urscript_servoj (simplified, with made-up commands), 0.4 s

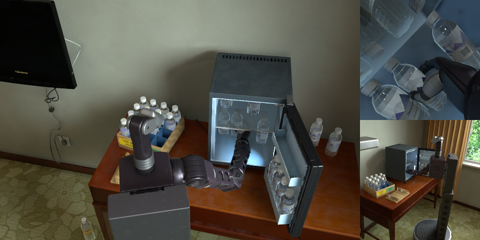R joints 21 34 4 47 2 16 118, 602 -495 146, 95 32 1, 32 -95 0, 50, tips 11 9 105, 20 72 105, 5 72 105, -9 34 53, -17 33 47. Torso joints 699. Base. Camera -759 -31 1425, 75 -9 -66, -15 -99 -3
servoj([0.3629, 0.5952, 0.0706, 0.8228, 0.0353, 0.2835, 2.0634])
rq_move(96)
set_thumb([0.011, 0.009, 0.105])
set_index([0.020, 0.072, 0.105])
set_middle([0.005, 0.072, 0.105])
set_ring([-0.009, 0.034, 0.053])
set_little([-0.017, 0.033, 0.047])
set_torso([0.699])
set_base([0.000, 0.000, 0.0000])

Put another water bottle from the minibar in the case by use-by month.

servoj([0.1461, 0.6002, 0.1786, 1.0915, 0.0750, 0.1951, 2.0547])
rq_move(145)
set_thumb([0.014, 0.030, 0.101])
set_index([0.020, 0.061, 0.104])
set_middle([0.005, 0.061, 0.103])
set_ring([-0.009, 0.034, 0.051])
set_little([-0.017, 0.033, 0.045])
set_base([0.000, 0.000, 0.0001])
